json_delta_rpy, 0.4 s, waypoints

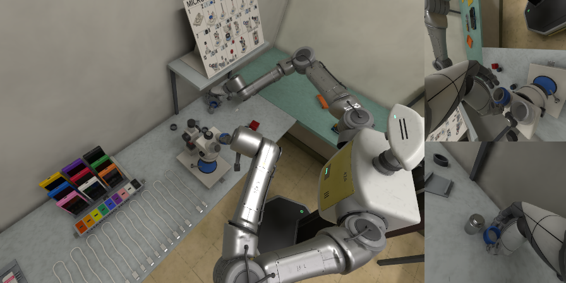R 745 -409 17, 2 0 -100, 100 -7 2, 43, tips 14 21 134, 26 80 136, 7 80 135, -11 43 72. L 554 8 303, 66 -30 -69, 67 66 35, 48, tips 13 -18 134, 26 -82 136, 7 -83 136, -11 -47 60. Base. Camera 501 492 995, 13 -54 -83, -94 -34 7

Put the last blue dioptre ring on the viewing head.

{"right": {"position": {"x": -0.7, "y": 0.1, "z": -0.6}, "rotation": {"roll": 0.0, "pitch": -0.1, "yaw": 0.0}, "grip": 0.24, "thumb": {"thumb_x": 1.0, "thumb_y": 15.1, "thumb_z": -3.3}, "index": {"index_x": -0.9, "index_y": -7.3, "index_z": -1.8}, "middle": {"middle_x": 0.0, "middle_y": -6.1, "middle_z": -1.8}, "ring": {"ring_x": 0.0, "ring_y": 0.0, "ring_z": -3.6}}, "left": {"position": {"x": -13.1, "y": 6.1, "z": 12.5}, "rotation": {"roll": 0.0, "pitch": 0.1, "yaw": 0.0}, "grip": 0.56, "thumb": {"thumb_x": -0.7, "thumb_y": 4.6, "thumb_z": 0.3}, "index": {"index_x": -1.0, "index_y": -5.6, "index_z": 0.0}, "middle": {"middle_x": 0.0, "middle_y": -4.9, "middle_z": -0.5}, "ring": {"ring_x": 0.1, "ring_y": 2.8, "ring_z": 9.9}}, "base": {"forward": 0.0, "left": 0.1, "turn_left": 0.0}}
